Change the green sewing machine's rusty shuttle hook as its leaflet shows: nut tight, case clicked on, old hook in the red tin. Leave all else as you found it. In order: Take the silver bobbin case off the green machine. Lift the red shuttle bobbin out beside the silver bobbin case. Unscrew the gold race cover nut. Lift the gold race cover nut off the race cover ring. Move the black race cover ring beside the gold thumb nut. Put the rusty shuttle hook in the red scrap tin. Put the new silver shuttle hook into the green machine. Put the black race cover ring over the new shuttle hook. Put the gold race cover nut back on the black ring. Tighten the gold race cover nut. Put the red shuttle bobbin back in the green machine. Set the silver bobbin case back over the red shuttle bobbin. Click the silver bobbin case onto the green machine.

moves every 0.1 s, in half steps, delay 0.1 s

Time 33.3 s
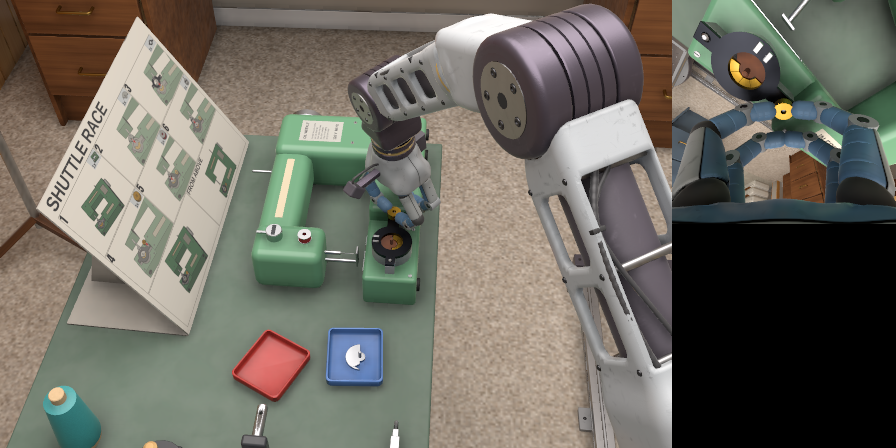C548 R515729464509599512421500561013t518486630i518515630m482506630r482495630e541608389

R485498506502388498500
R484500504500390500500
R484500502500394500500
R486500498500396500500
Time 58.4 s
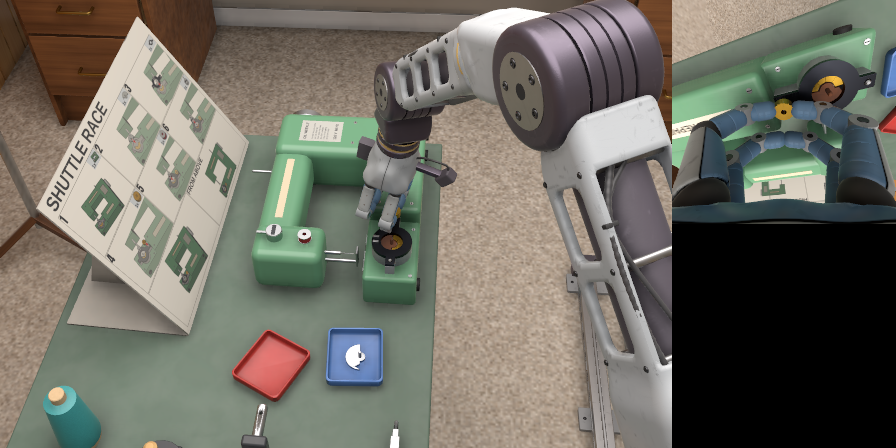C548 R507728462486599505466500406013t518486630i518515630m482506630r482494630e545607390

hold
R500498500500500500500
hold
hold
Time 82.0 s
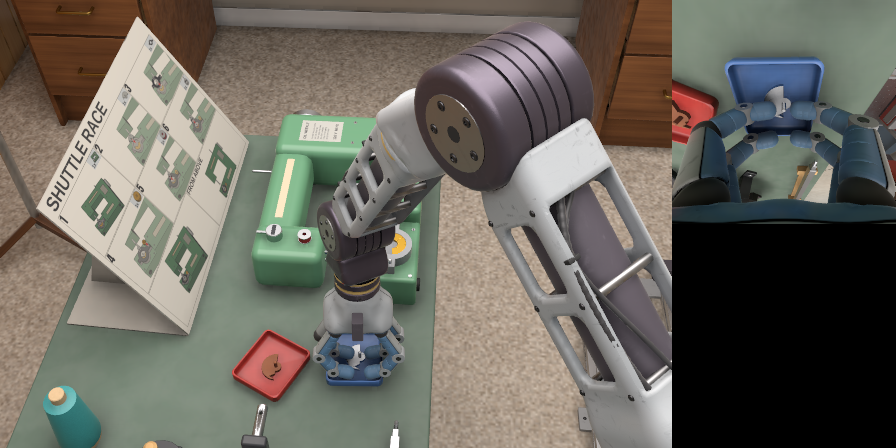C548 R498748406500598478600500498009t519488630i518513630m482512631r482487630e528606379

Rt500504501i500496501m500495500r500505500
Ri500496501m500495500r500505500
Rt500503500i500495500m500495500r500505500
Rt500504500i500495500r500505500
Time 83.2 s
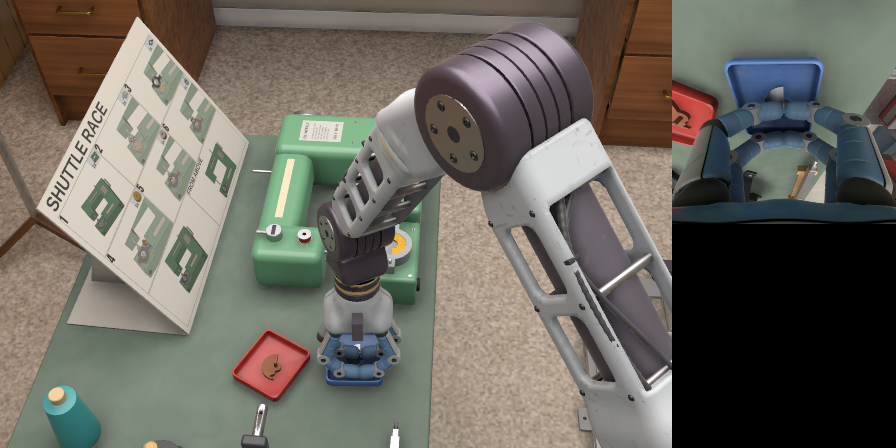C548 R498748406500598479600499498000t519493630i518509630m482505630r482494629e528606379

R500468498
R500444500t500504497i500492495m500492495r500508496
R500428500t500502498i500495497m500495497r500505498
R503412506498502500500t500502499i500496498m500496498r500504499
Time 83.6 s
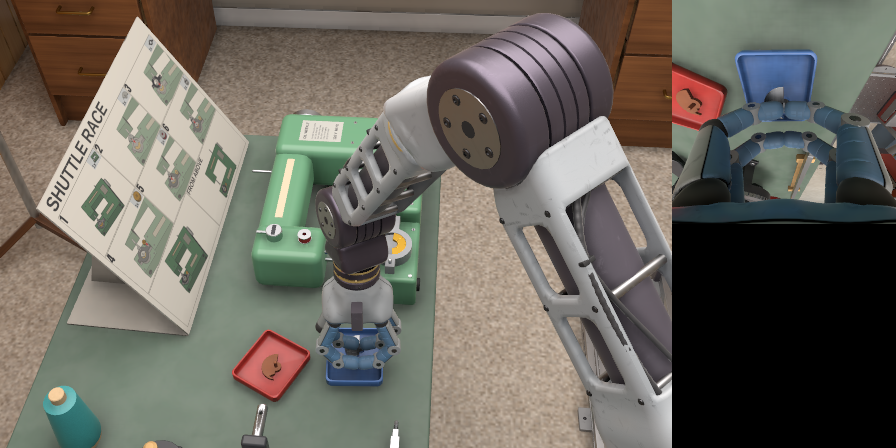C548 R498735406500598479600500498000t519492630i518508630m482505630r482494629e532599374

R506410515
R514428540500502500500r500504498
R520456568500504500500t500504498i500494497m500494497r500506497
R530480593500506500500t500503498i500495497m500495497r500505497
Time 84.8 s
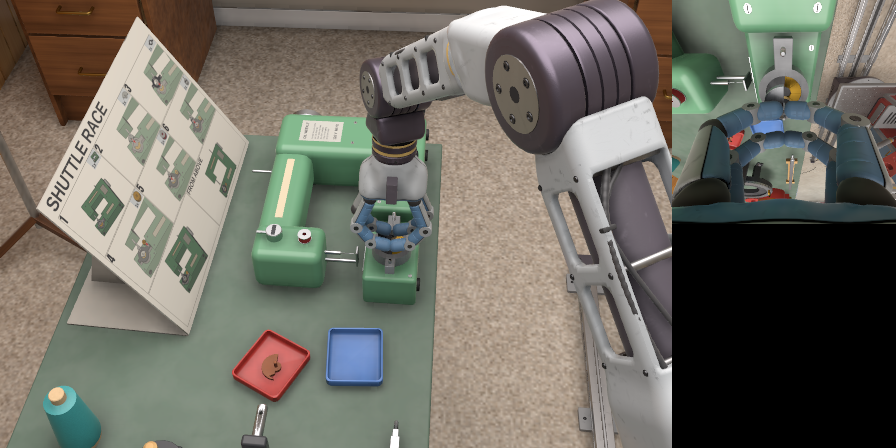C548 R510726444497598478599500490001t519492630i518509630m482506630r482494630e543607389

hold
R500500500
hold
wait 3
R500504498
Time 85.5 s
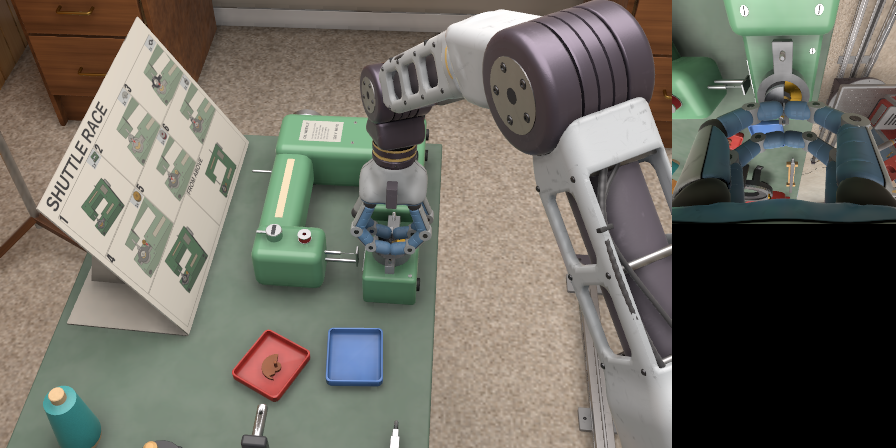C548 R510727444497598478599500490001t519492630i518509630m482506630r482494630e542607389

R500510498
R500512500
R500510500
R500506500
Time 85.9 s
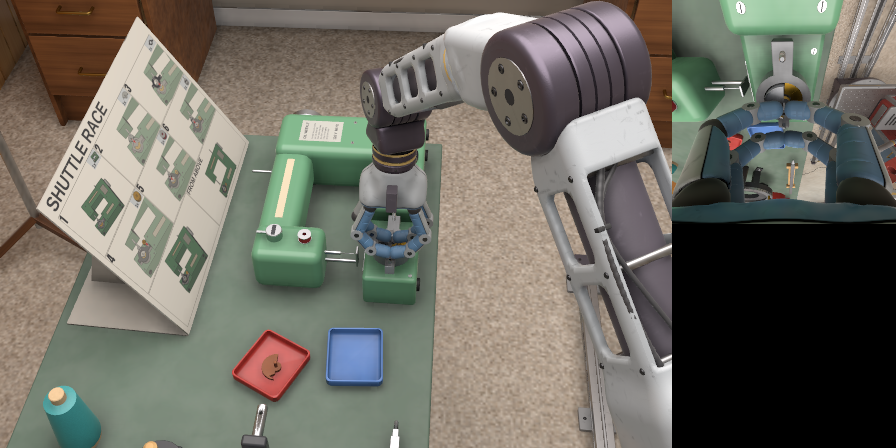C548 R510729443497598478599500490001t519492630i518509630m482506630r482494630e542608390

hold
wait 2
R500502500
R500504500
R500504500
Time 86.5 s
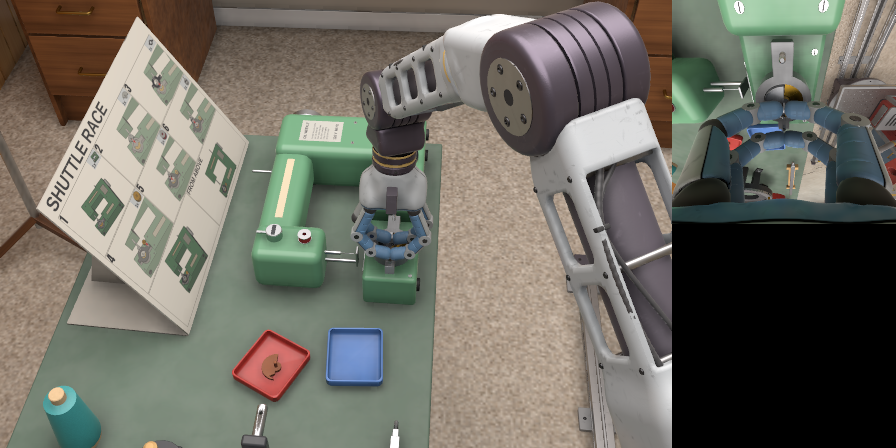C548 R510730443497598478599500490001t519492630i518509630m482506630r482494630e542608390

hold
hold
Rt500502499i500497498m500497498r500503498
R500498500t500501500i500499500m500499500r500501500
Rt500499500i500501500m500501500r500499500
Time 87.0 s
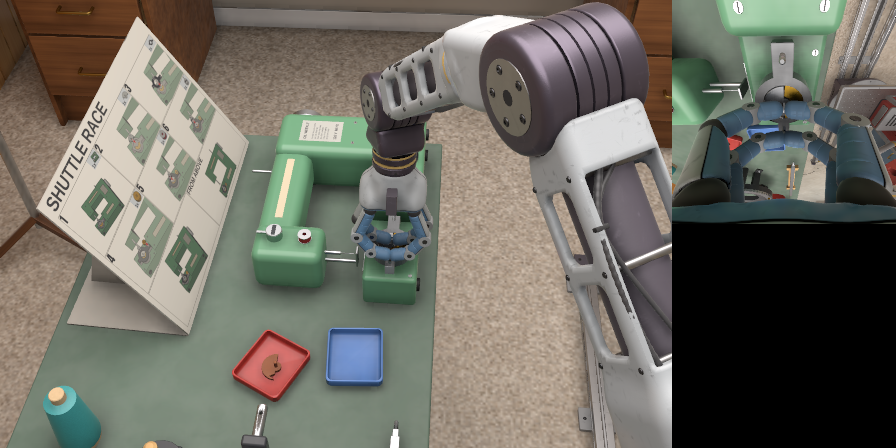C548 R510730443497598478599500490001t519492630i518509630m482506631r482493630e542608390

hold
Rt500499500
Rt500499500i500501500m500501500r500499500
R500498500t500497500i500503500m500503500r500497500
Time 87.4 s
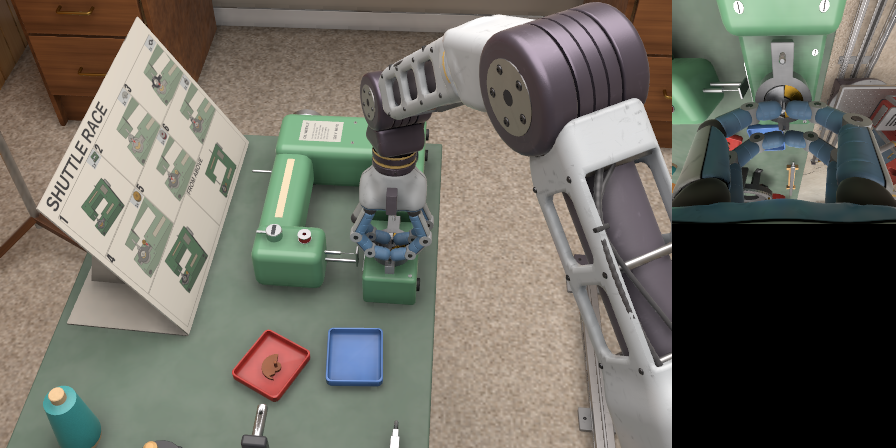C548 R510730443497598478599500490004t519490631i518510631m482507631r482492630e542608390

R500486500t500494500i500506500m500508500r500493500
R500470502t500496500i500504500
R502462512
R504464524502500498500t500501500i500499500m500501500r500499500
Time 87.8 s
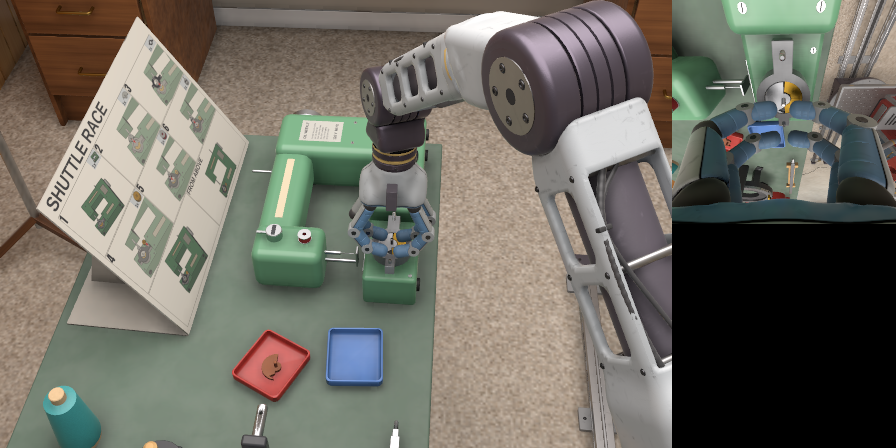C548 R510726444497598479599500490013t519485631i518515631m482514631r482486630e543606388

R505478550506500497500t500497500i500503500m500503500r500497500
R507492576510500499500t500494500i500506500m500506500r500494500
R510502598512500500500t500490501i500510500m500510500r500490500
R512502609514500500500t500489500i500511500m500511500r500489500
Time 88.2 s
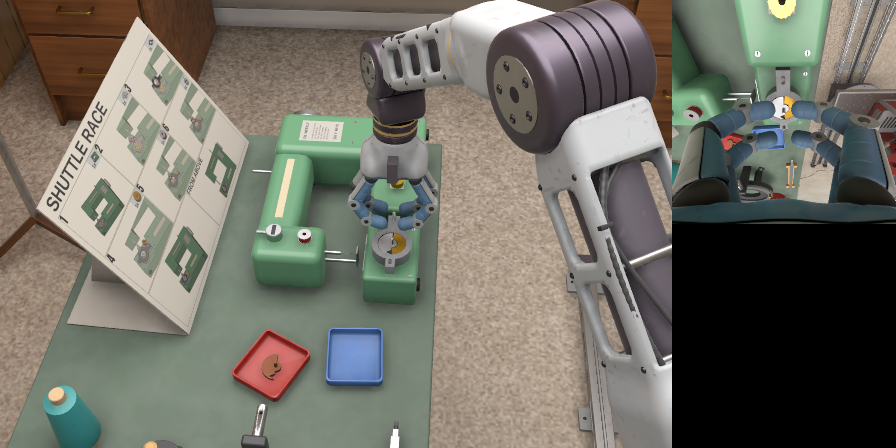C548 R511722456499599483599500490021t519481631i518518631m482518631r482482630e544611393

R513504617516502498500t500489500i500512500m500512500r500488500
R511504616518502497500t500489503i500512504m500512504r500488504
R511504603516500498500
R511502585512500498500m500505503
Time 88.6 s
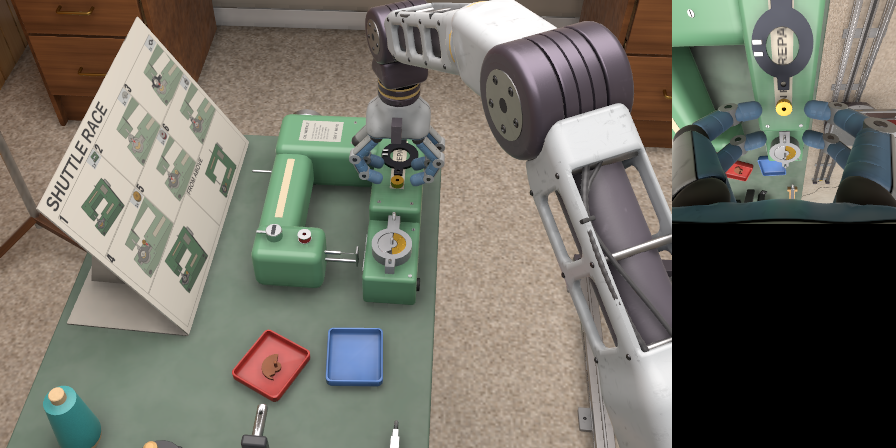C548 R514723481500600494599500489048t519468633i518532633m482532633r482468633e544624403

R507502560510500499500
R504502538
R501500518
hold
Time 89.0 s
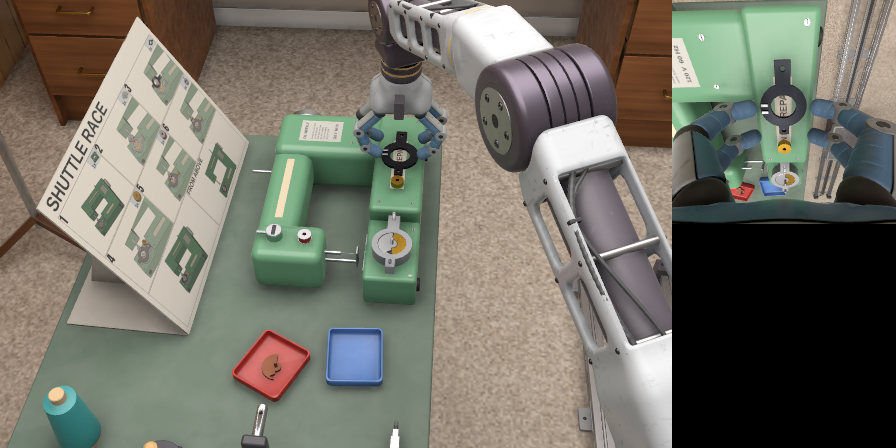C548 R515723492501600499599499489053t519465634i518535635m482535635r482465634e544631407

hold
R500500500
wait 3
R500512500
R500524502
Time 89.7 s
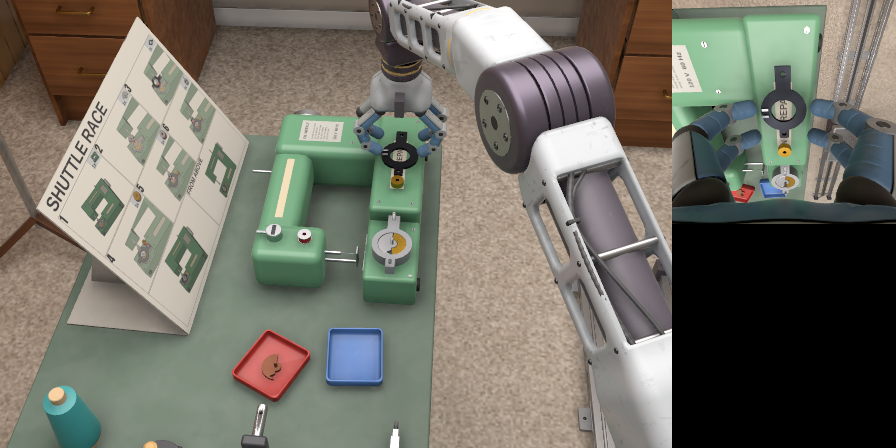C548 R515723492500600499599499489054t519465634i518535635m482535635r482465634e544632407

R500528500
R500520500t500502498i500499498m500499498r500502498
R500516500t500506496i500496496m500495496r500505496
R500514500i500495496
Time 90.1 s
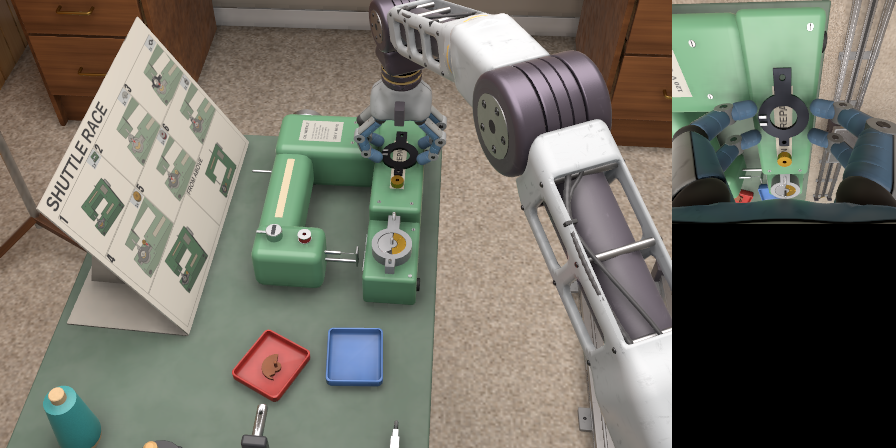C548 R515728493501600499599499489052t519467633i518534634m482534634r482467633e544634408

R500508500t500503498m500496498
Rt500499501i500501500m500501500
Ri500497499m500497499r500505499
R500502500t500502501i500493498m500493498r500509498
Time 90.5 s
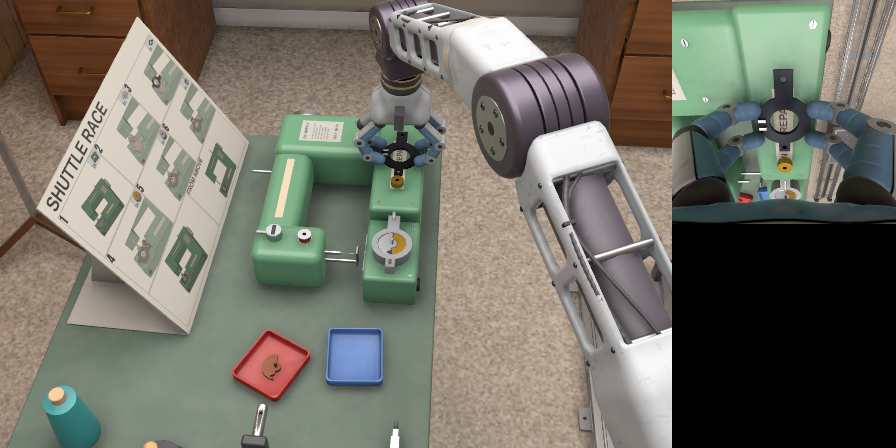C548 R515729493501600499599499489046t519469632i518531631m482531631r482470631e544634409

Rt500501501i500495498m500495498r500507498
Rt500502500i500494498m500494498
Rr500509498
Rt500503499i500493497m500493497r500510497
Ri500492497m500492497
Rt500504499i500491497m500491497r500511496
Rt499505499i500490497m500490497r500512496
R500502500502500500500
hold
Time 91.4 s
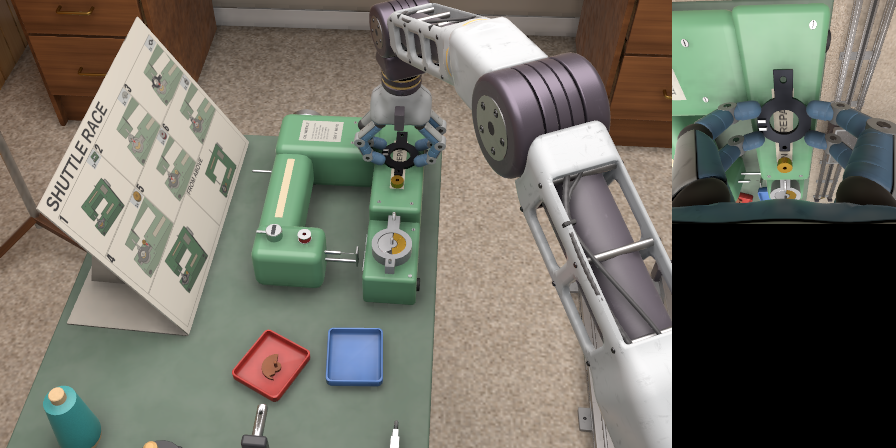C548 R515730493500600499599500489045t519470632i518530631m482530631r482470631e544634408

R500502500500500500500t500505498
Ri500490496
R500500500
R500486500
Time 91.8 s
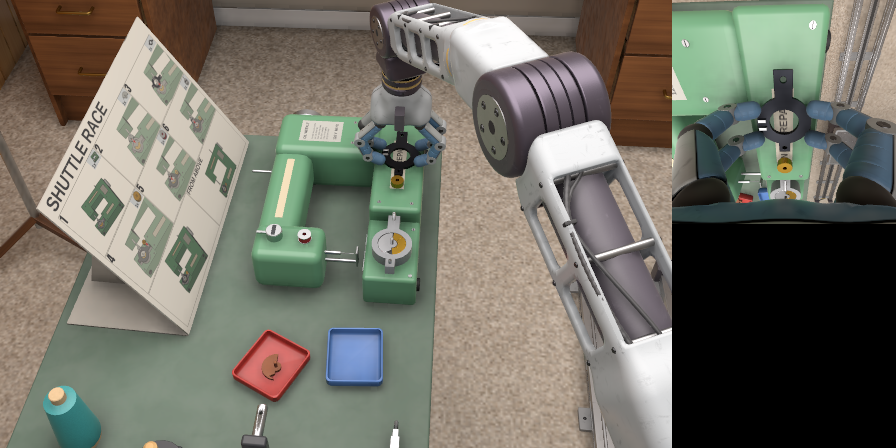C548 R515729493500600500599500489045t518469633i518530631m482530631r482470631e544634408

R499470496
R497466480
R494476458
R491488425
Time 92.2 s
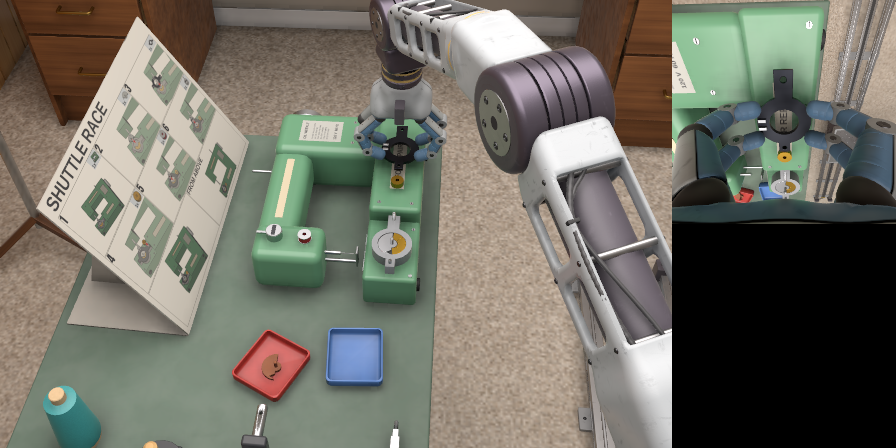C548 R515725490500600500599500489045t518469633i518530631m482530631r482470631e544627405

R489494399
R486496381
R486500377
R487502385
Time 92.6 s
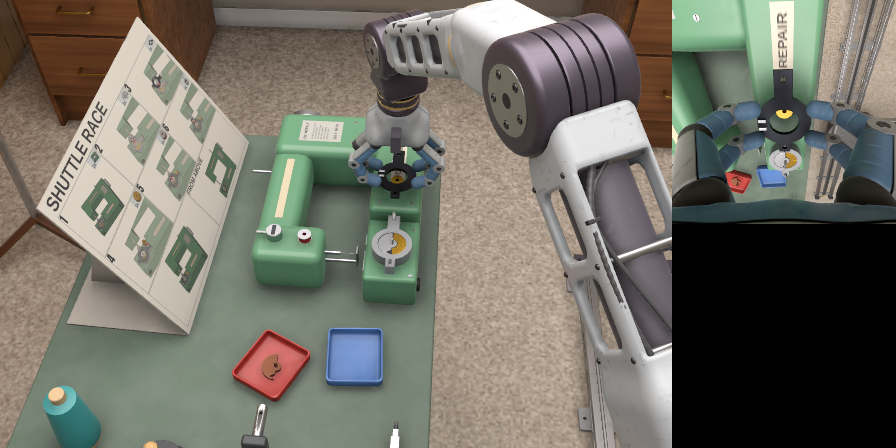C548 R513723468500600500599500489045t518469633i518530631m482530631r482470631e543609391

R489506400
R492510430
R496512458
hold
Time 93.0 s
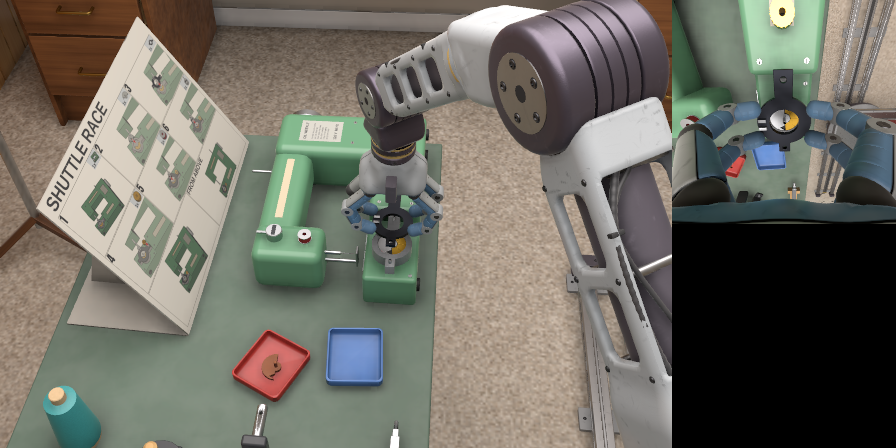C548 R510725450500600500599500489045t518469633i518530631m482530631r482470631e542601383

R499502496
R500500500
hold
hold
hold
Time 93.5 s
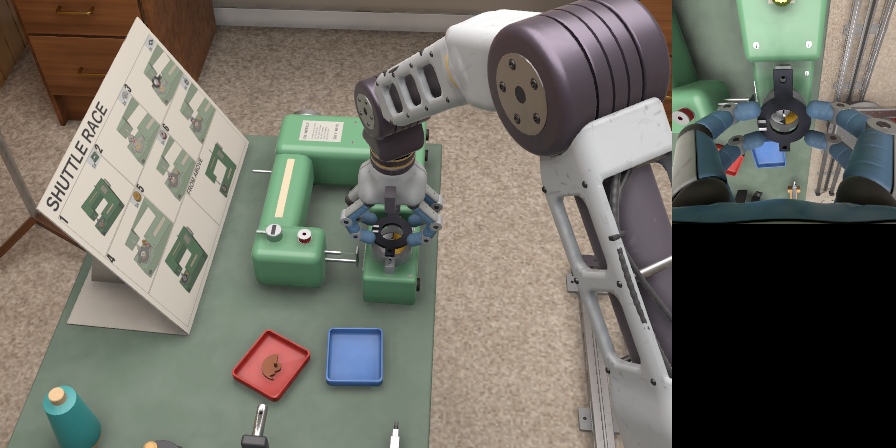C548 R510725448500600500599500489045t518469633i518530631m482530631r482470631e542601383

hold
R500504500
R500510500
R500512500
R500510500
hold
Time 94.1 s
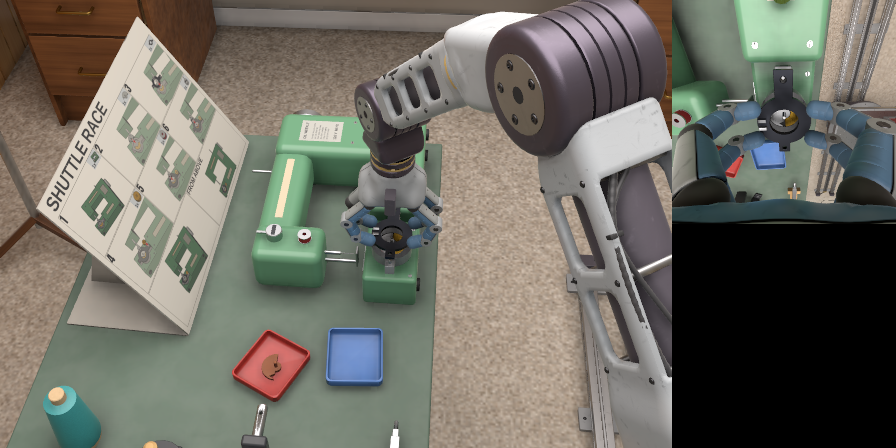C548 R510727448500600500599500489045t518469633i518530631m482530631r482470631e542602384

hold
hold
hold
R500504500
R500510500
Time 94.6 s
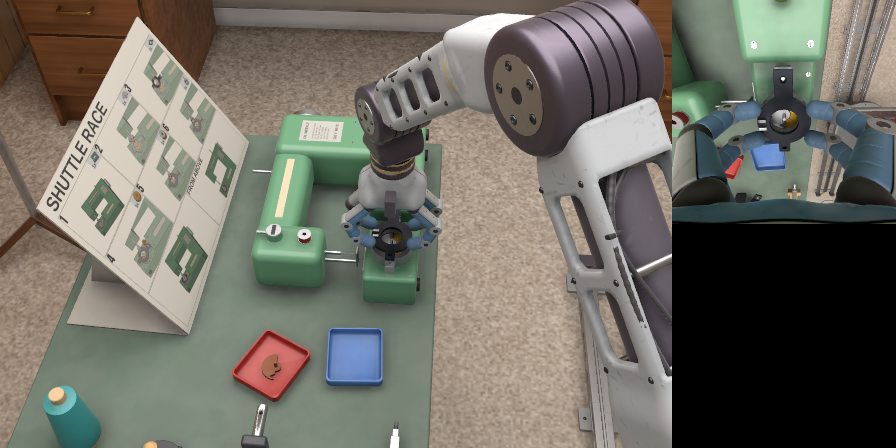C548 R510728448500600500599500489045t518469633i518530631m482530631r482470631e542603384

R500512500
R500512500
R500512500
R500510500
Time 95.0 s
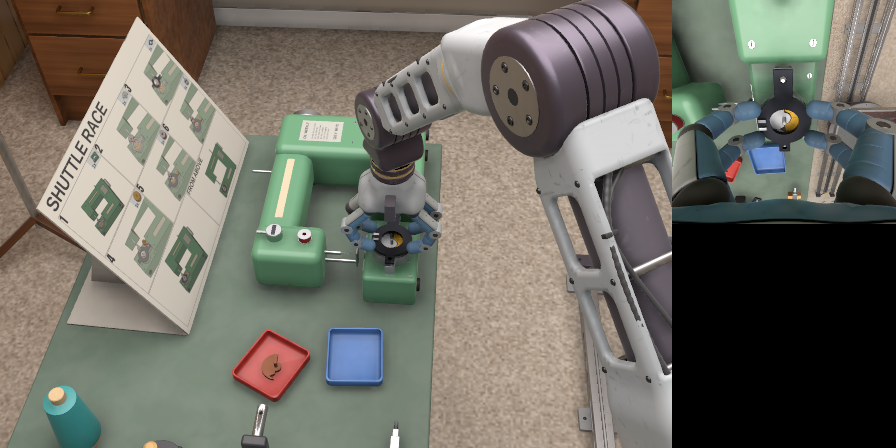C548 R510731448500600500599500489045t518469633i518530631m482530631r482470631e541604385

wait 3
Rt500506497i499490497m499490497r499512496
hold
hold
Rt500503499i500495499m500495499r500506498
Rt500500501i500499500m500499500r500500501
Rt500499501i500501500m500501500r500499500
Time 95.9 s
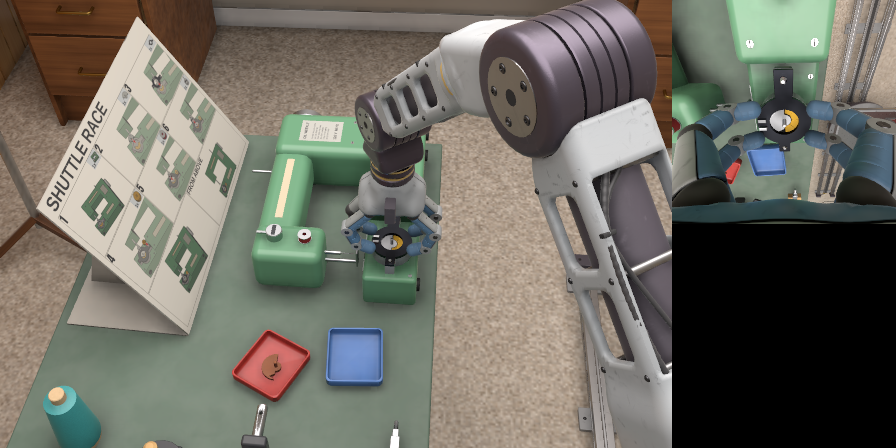C548 R510731448500600500599500489047t518469633i518531631m482531631r482469631e541604386

Rt500499501
R500500500t500498502i500502500m500502500r500498500
Rt500498503i500502501m500502501
R500498500t500498503i500503502m500503502r500497502
R500484500i500503504m500503504r500496504
R500470502500496500500t500501497i500498499m500498499r500502499
R505466503500480500500t500506495i500493498m500493498r500507498
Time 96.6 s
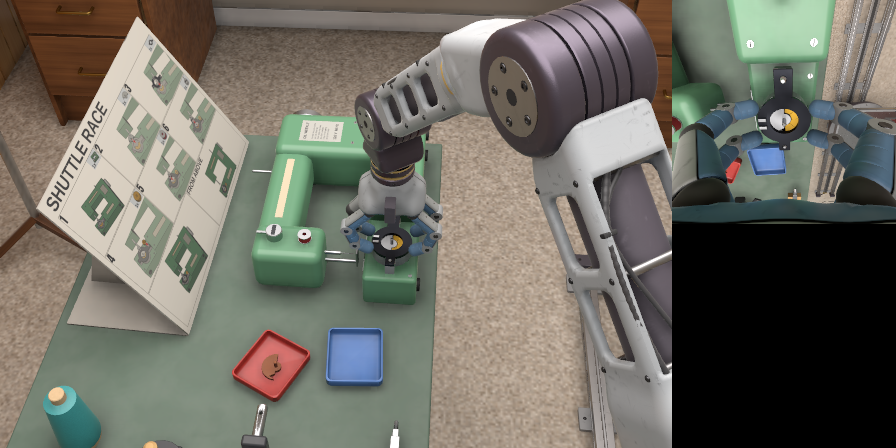C548 R510729448500600500599500489052t518466636i518534634m482535634r482466634e542603384

R507470507498458500500t500509495i500490497m500490497r500511497
R512480514498428500500t500499498i500501500m500501500r500499500
R515494520498406498500t500500498i500498498m500498498r500502498
R516500526497394496500t500505499i500498499m500498499r500502499
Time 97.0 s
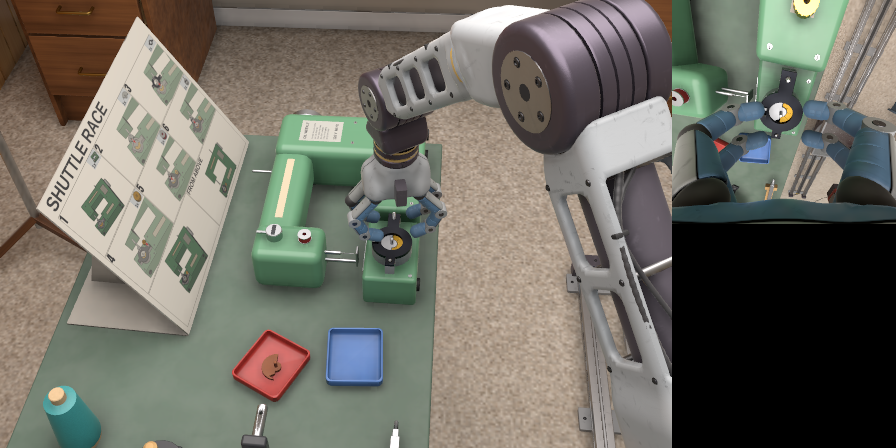C548 R512724451500600499596500528041t518471631i518528631m482528631r482472631e544602384

R517498530497388496500i500494499m500494499r500505499
R515498532497386496500t500505500
R511498533497386496500t500498500i500499500m500499500r500500501
R505498534499388496500t500500499i500496499m500496499r500504499
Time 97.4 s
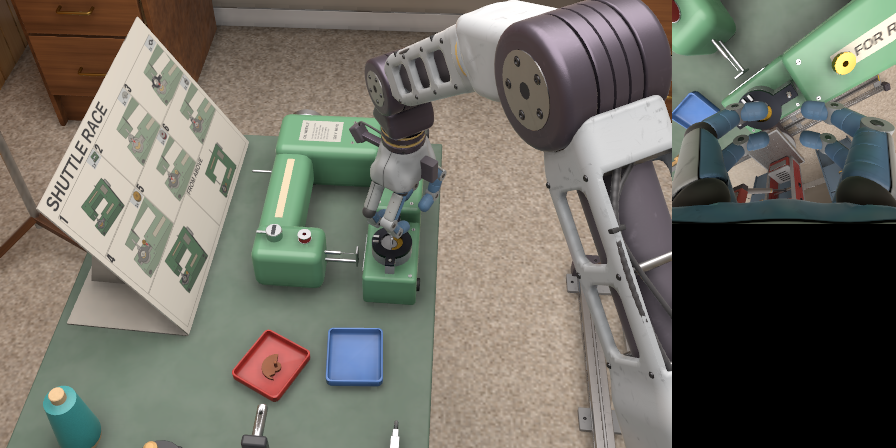C548 R516723457503600498546500589030t518477630i518524630m482524630r482476630e544605388

R505496536499388496500t500504498i500492497m500492497r500508497
R501498536501388494500t500507498i500490496m500490496r500511496
R497500537501388496500t500507498i500491497m500491497r500509497
R493498533503386495500t500497502i500504503m500504503r500496503
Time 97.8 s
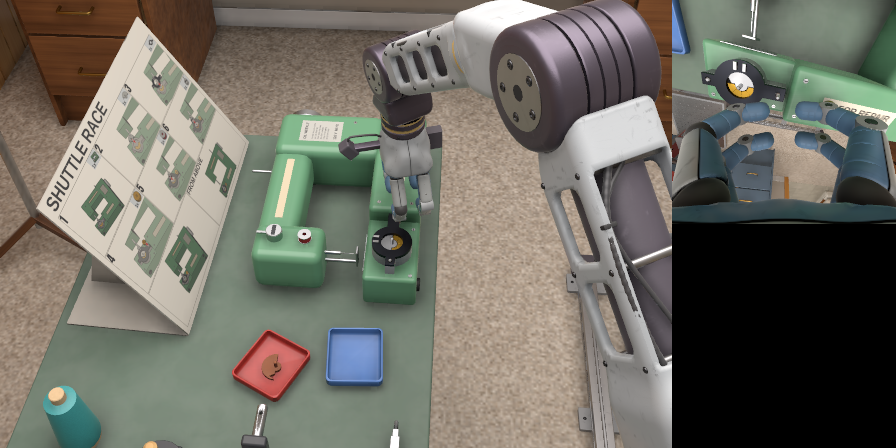C548 R516723464506600502466500594019t518481628i518516627m482516627r482484627e544608391

R493498531504386497500t500496503i500507504m500507504
R488498528504388497500t500496502
R488498526504388497500
R485498522504388497500
